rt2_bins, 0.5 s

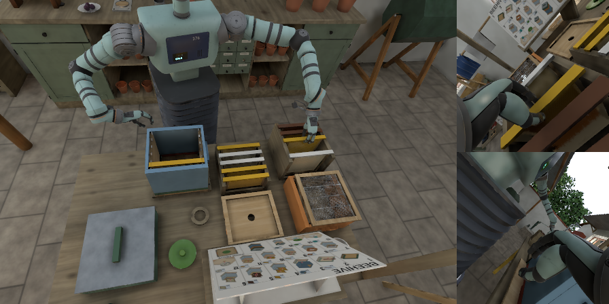R 223 -261 168, 8 47 -88, 15 87 48, 30, tips 12 17 105, 18 60 105, 4 60 106. L 580 393 185, 0 -1 -100, -97 25 0, 18, tips 13 -24 104, 18 -54 106, 3 -55 105. Base. Camera 995 -264 985, -49 29 -82, 41 91 8

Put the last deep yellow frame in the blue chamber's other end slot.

0 128 128 128 128 128 128 158 128 128 128 128 128 128 128 128 128 128 128 135 128 128 128 253 129 116 124 127 138 125 128 132 127 128 128 128
